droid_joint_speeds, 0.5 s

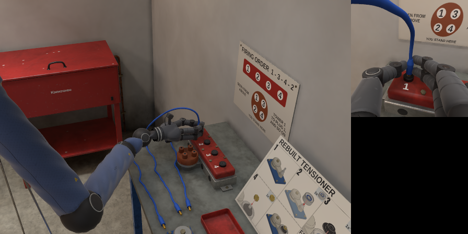R joints 26 29 -68 93 50 -27 120, 887 -96 978, 99 5 -10, 6 -100 2, 8, tips 0 -15 176, 15 14 178, -15 16 178. Torso joints 936. Base. Camera 231 -1244 1865, 36 76 -54, 90 -43 1

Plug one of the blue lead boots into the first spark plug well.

[-0.01, -0.04, -0.03, -0.11, 0.07, 0.16, -0.02, 1.00, 0.000, 0.000, 0.000, 0.000, 0.000, 0.000, 0.000, 0.000, 0.000, -0.001, 0.000, 0.000, 0.000]
